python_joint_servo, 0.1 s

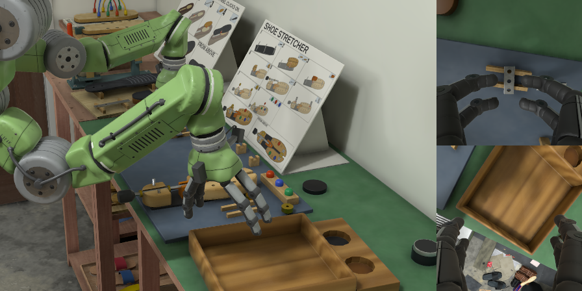R joints 30 -29 61 96 119 157 145, 403 -349 144, 23 -1 -97, 50 -86 13, 126, tips 18 -74 147, 18 74 147, -18 74 147, -18 -74 147. L joints 10 2 62 35 137 124 -47, 553 279 52, 0 0 -100, 99 10 0, 29, tips 18 22 131, 18 -23 131, -18 -22 131, -18 22 131. Torso joints 733. Base. Camera -99 -1367 816, 39 82 -43, 91 -42 2
right.servo_j([0.515, -0.498, 1.068, 1.667, 2.069, 2.744, 2.530])
right.gripper.move(0.126)
right.move_thumb(0.018, -0.074, 0.147)
right.move_index(0.018, 0.074, 0.147)
right.move_middle(-0.018, 0.074, 0.147)
right.move_ring(-0.018, -0.074, 0.147)
left.servo_j([0.173, 0.030, 1.091, 0.613, 2.393, 2.157, -0.820])
left.gripper.move(0.029)
left.move_thumb(0.018, 0.022, 0.131)
left.move_index(0.018, -0.023, 0.131)
left.move_middle(-0.018, -0.022, 0.131)
left.move_ring(-0.018, 0.022, 0.131)
torso.move(0.733)
base.move(0.000, 0.000, 0.000)

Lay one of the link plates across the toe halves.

left.servo_j([0.173, 0.030, 1.083, 0.616, 2.397, 2.148, -0.815])
left.move_thumb(0.018, 0.023, 0.131)
left.move_index(0.018, -0.022, 0.131)
left.move_middle(-0.018, -0.023, 0.131)
